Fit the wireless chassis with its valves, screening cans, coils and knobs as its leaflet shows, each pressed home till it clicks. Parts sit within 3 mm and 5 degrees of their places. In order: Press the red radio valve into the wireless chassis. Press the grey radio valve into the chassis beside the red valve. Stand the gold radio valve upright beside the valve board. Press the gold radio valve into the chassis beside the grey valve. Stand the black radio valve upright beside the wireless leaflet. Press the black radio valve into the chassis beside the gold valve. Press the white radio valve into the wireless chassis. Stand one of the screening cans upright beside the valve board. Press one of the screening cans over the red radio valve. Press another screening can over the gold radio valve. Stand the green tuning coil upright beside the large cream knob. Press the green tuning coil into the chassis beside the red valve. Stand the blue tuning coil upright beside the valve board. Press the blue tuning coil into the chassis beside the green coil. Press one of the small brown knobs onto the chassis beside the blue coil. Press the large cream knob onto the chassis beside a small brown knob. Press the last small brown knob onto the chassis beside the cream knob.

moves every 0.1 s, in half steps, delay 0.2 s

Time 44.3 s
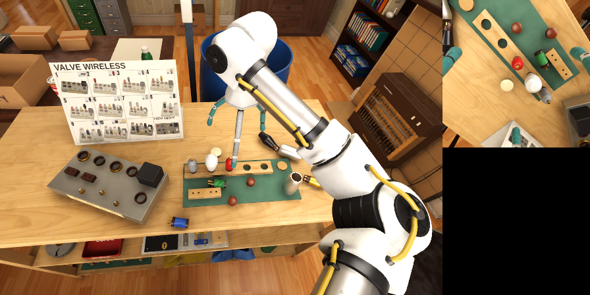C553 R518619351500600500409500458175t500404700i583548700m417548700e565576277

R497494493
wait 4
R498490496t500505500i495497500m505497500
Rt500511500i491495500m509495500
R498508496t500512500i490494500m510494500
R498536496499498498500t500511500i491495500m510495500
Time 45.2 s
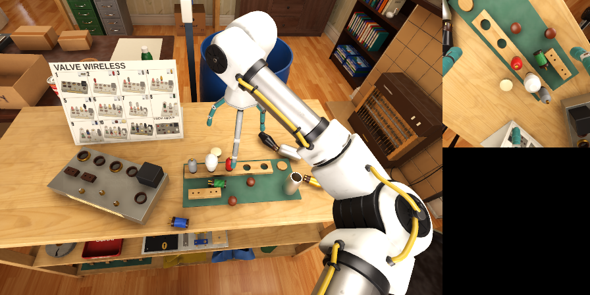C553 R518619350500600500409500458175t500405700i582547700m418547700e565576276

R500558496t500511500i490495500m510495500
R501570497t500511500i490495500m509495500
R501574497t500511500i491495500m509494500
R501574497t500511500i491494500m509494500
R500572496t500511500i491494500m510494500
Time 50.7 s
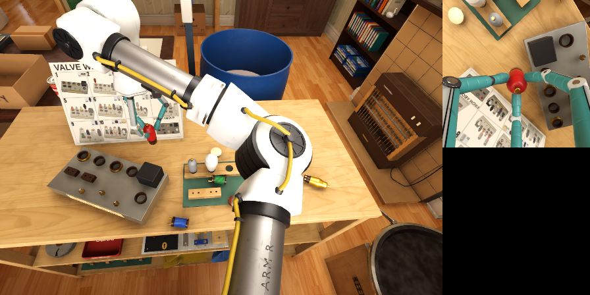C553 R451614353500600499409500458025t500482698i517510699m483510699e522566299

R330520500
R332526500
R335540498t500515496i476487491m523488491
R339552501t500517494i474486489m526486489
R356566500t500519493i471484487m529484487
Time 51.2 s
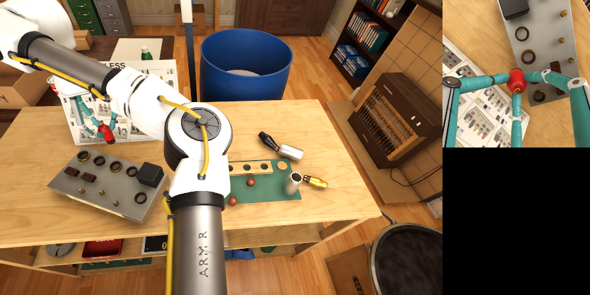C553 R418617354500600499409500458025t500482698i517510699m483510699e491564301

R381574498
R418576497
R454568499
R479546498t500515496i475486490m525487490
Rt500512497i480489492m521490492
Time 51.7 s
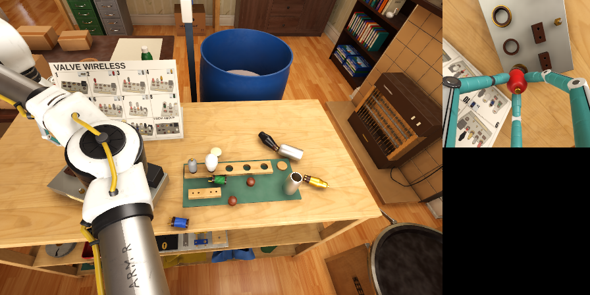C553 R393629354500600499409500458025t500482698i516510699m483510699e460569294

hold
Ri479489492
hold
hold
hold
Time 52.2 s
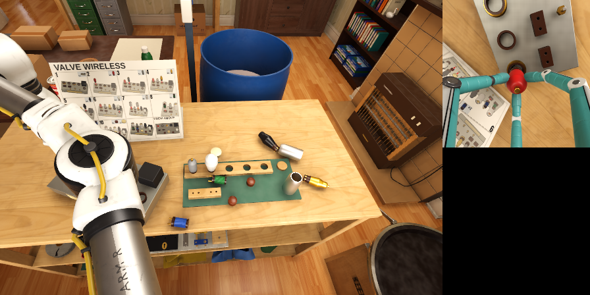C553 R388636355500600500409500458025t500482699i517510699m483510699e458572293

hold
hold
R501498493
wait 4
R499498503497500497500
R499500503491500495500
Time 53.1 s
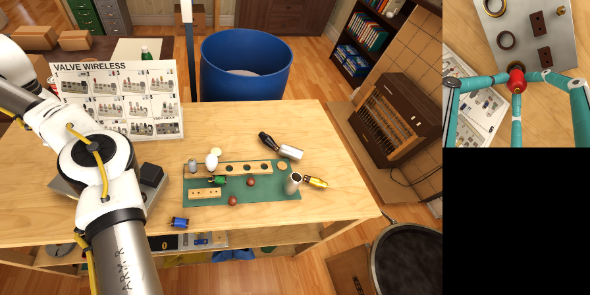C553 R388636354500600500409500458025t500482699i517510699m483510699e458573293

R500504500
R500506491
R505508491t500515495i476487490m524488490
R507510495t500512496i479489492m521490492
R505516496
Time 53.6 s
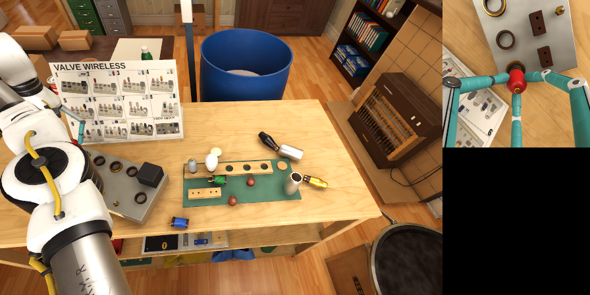C553 R388637355501600496409500458025t500482699i517510699m483510699e445571286

R503520492
R502524490
R503524492
R504526494
R502532495t500514496i476487490m523488491
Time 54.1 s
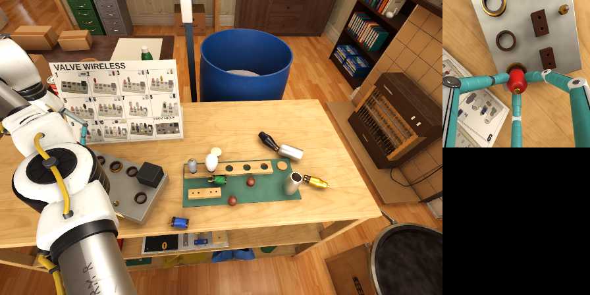C553 R388640355502600496409500458025t500482698i517510699m484510699e447573287

R502532495t500516495i473486489m526486489
Rt500520493i472484489m527484489
Ri473484489
hold
hold
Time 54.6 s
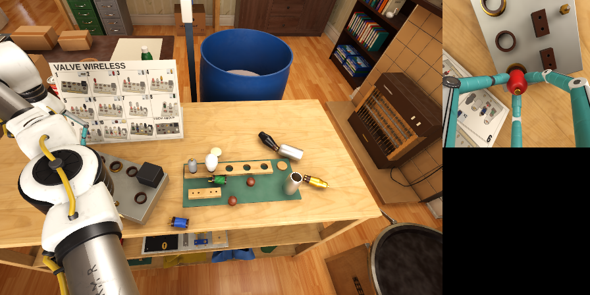C553 R388641355501600497409500458024t500483698i517510698m484510698e448575288

R501514497
R500502496
R500494496
R502488495
R502494495
R502500495
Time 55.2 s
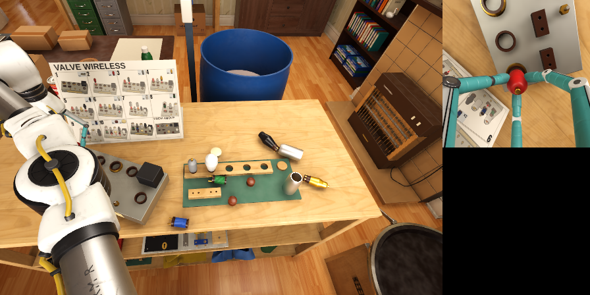C553 R388641355501600496409500458024t500483698i517510698m484510698e447574287

Rt500513496i480488493m519488493
R503502492t500515496i477487492m521487492
Rt500517494i475485490m524485490
Rt500520493i472484488m527484488
Rm527484489
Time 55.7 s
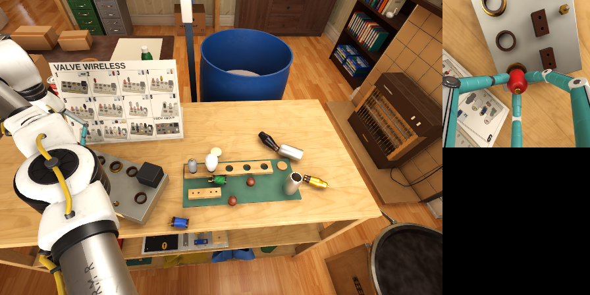C553 R388641355502600496409500458025t500482698i517510699m484510699e447574287

hold
Rt500515495i479488492m520488492
Rt500505499i493496498m507496498
Rt500499500i501500500m499500500
Rt500499500i501501500m499501500
Rt500498500i501501500m499501500
Rt500498500i501501500m498501500
Rt500494500i505502500m495503500
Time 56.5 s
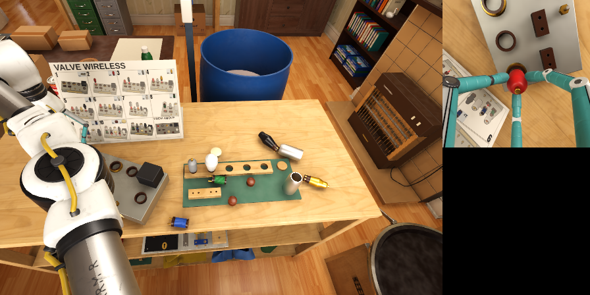C553 R388641355502600496409500458029t500481698i519511699m482511699e448574288

Rt500488501i510505500m490505500
Rt500489501
hold
Rt500497500m498501500
hold
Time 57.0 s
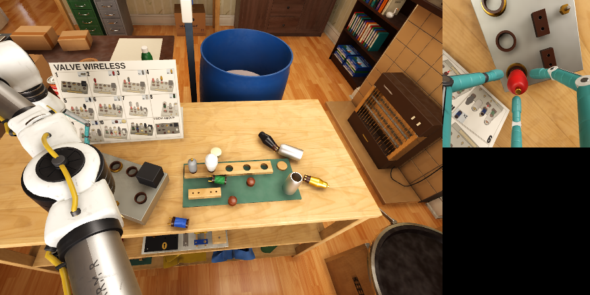C553 R388641355502600496409500458050t500469699i528516699m473516699e448574288

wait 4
R501494493m499500501
R501476493
R504454494
R514440492e512466508
R526436491500498500500e549464527
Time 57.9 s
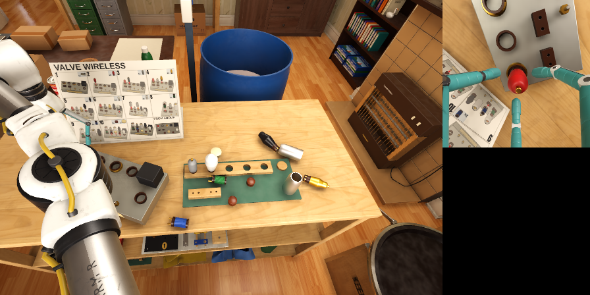C553 R388640355502600496409500458055t500466699i529517699m470517700e447574287

R550442489500496500500e602472553
R580450489500494500500e637478564
R607456486501492502500e665484567
R635462484501490502500
R655470480501488502500
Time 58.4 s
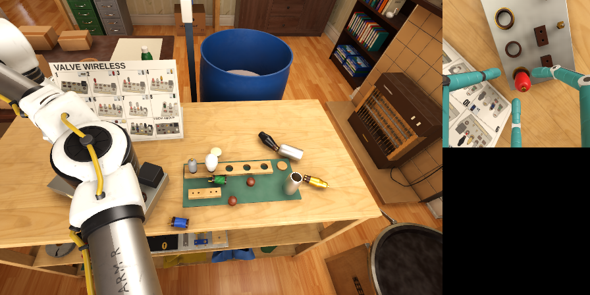C553 R396629355502600497410500456055t500466699i529517699m470517700e459568293

R668480479501486502500
R674486478500486500500e687508512
R675494480500486500500e676512499
R675500480500486500500e669512487
R674508483500486500500e665514473
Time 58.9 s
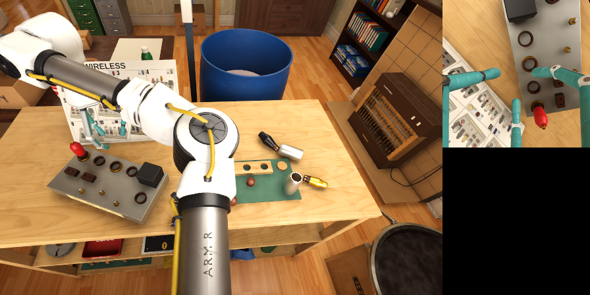C553 R427625352501600499414500449055t500466699i529517699m470517700e498567302

R674512483500486500500
R674520483500486500500
R671530482500486500500
R659542485500488500500
R639550487500488500500
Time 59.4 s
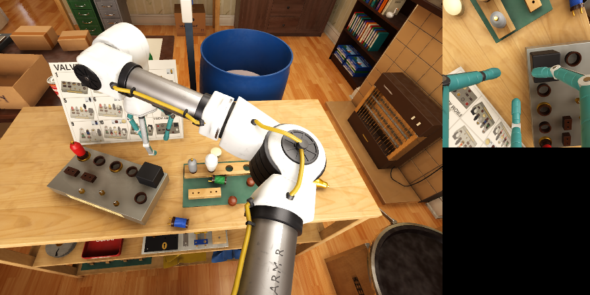C553 R461627349500600500419500441055t500466699i529517699m470517700e531570297

R604554487
R568554490
R534540494
R514522496501498497500
hold
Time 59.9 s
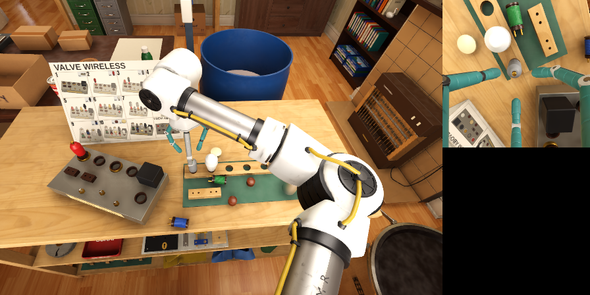C553 R484637347500600500423500436055t500466699i529517699m470517700e552575287

hold
R500498496500500500500
hold
R499500498t500502501i498499501m503498500
R499512498t500504501i496498501m505497500
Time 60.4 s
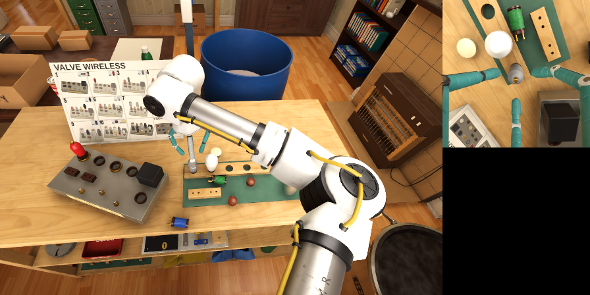C553 R485639347501600500424500436055t500466699i529517699m470517700e553576286

R497528499t500504500i496498500
R497544499t500506500i495497500m505497500
R497550499501500502500t500506500i495497500m505497500
R499546498t500505500m505497500
R501536497t500506500i495497500m505497500
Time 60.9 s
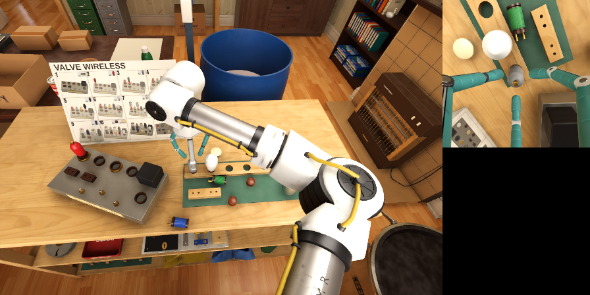C553 R485644347500600500423500436042t500472700i524514700m476513700e553577286

R501520497t500506500i495497500m505497500
Rt500505500i495497500m505497500e502500499
Rt500505500i495497500m505497500
Rt500502499i498499499m502499499
Rt500509497i488493496m512493495
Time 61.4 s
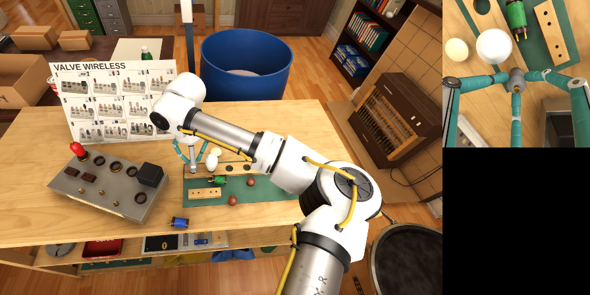C553 R485650347500600500424500436028t500480700i518510700m482510700e553579286

Rt500517494i478487491m523487490
Rt500516495i480488492m521488492
R498494496
R498474496
R494448496
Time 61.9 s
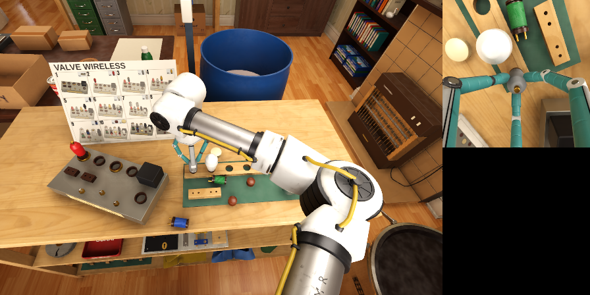C553 R485650347499600500423500436024t500482699i516509699m484509699e554579286

R475416498500502500500i480489492
R446396497500504500500
R406394500500506500500e430462539
R373402499499508498500
R347418499500508500500
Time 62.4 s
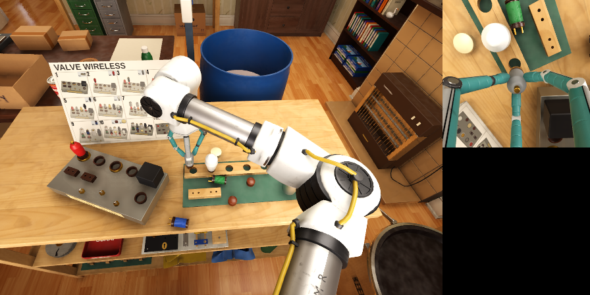C553 R480638348499600500423499437024t500482699i516509699m484509699e551576287

R332434500499510498500
R323450499500510500500e353474549
R320462498500512500500e347474539
R318474499503512501500e343478532
R318482499503512501500e338480519
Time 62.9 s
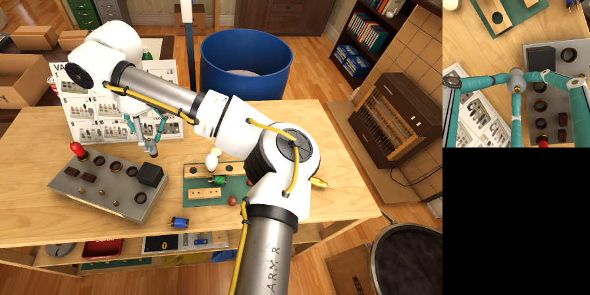C553 R451625349500600499419500441024t500482699i516509699m484509699e528570297

R322498497503510501500
R329512499500510500500
R352532497501510502500i479489492m522487492
R385546498t500518494i476488490m524485490
R429558498503504501500t500520493i473486488m527484488
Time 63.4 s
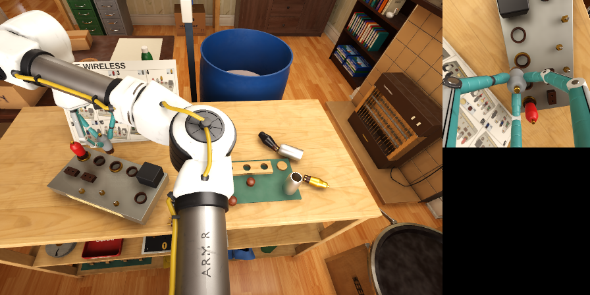C553 R416623349500600499415500448024t500482699i516509699m484509699e496566302

R464560498t500514495i480490492m520488492
R488544497m521488492
hold
hold
hold
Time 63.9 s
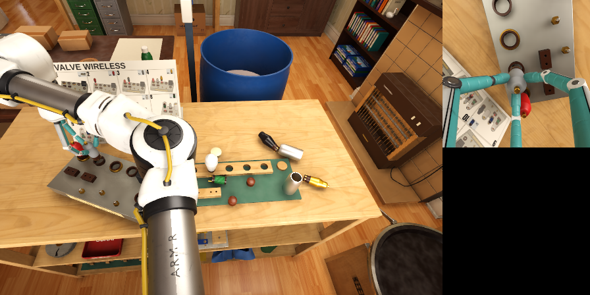C553 R404634350500600500414500450024t500482699i516510699m483509700e482571301

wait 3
R499498498
hold
R497498499
hold
hold
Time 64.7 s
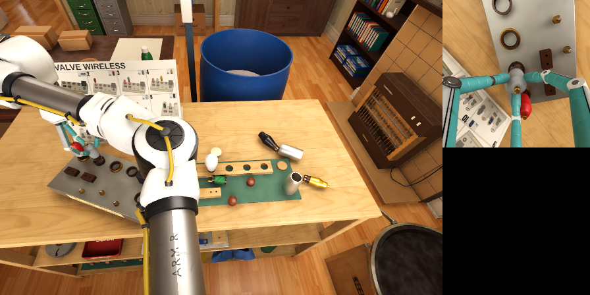C553 R404635350500600500414500450024t500482699i516510699m483509700e482572301

hold
Rt500514496i481488492m522489491
hold
R500500496497500499500
R500504496493500499500
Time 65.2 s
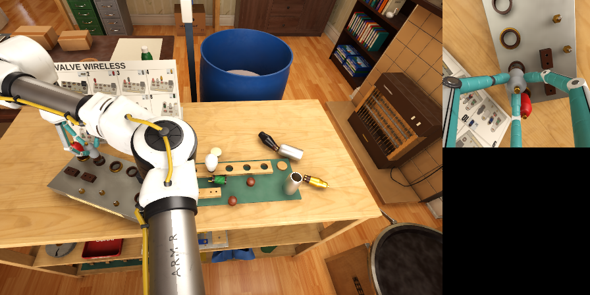C553 R404635350500600500414500450024t500482699i516509699m484509699e482572301

R501506497
R499508498
R499508498i479490492m520488492
R500510496
R500516496
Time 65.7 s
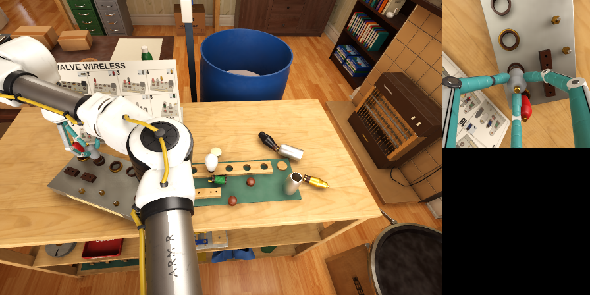C553 R404636350500600497414498450024t500482699i516509699m484510699e480572300

R500520496
R501522497
R499524498e500508500
R500526496i479489492m523488491
R500532496t500517494i476487490m525486489
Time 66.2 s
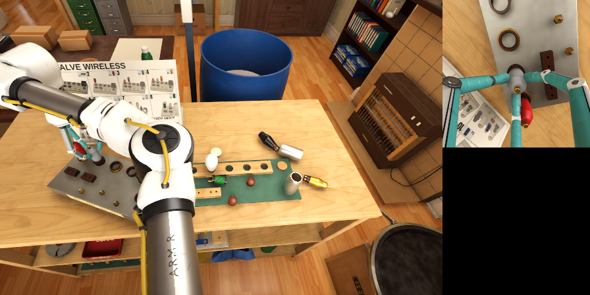C553 R404639350500600497414498450024t500482699i516510699m484509699e481574300

R499532498t500519494i474486489m528485488
Rt500521493i473484489m528484488
hold
hold
R501514497
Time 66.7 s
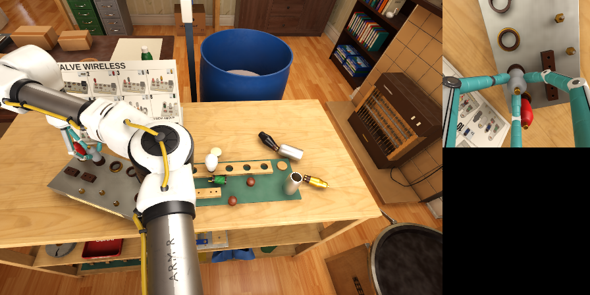C553 R404640350500600498413498450023t500483698i516509698m484509699e480574301

R500502496
R500494496
R500488496
R500494496
R500500496
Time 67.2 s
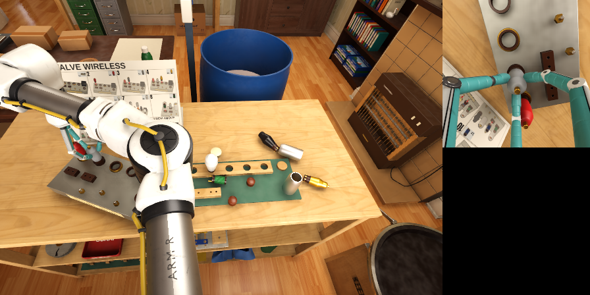C553 R404640350500600497413499450023t500483698i516509699m484509699e480574300

R500502496t500514496i481489493m520488493
hold
Rt500515496i480488492m522488492
Rt500518494i477486490m525486490
Rt500520493i474485489m527484488
Rt500521492i473484488m529483487
Rt500516495i479488492m522487492
Rt500505499i493496498m508496498
Rt500499500i501500500m499500500
Rt500498500i501500500m499501500
Rt500498500i502501500m499501500
Rt500498500i502501500m498501500
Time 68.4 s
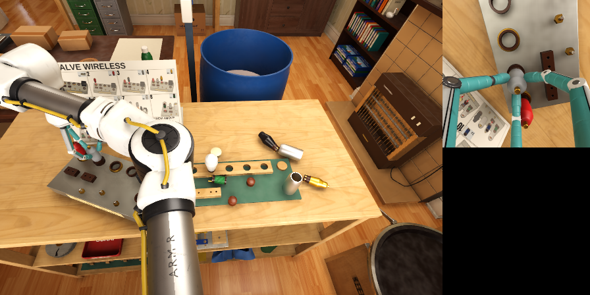C553 R404640350500600497414498450025t500482698i517510699m483510699e481574301

Rt500494500i505503500m495503500
Rt500491501i507504500m492504500
Rt500492501i506503500
Ri504502500
Rt500498500
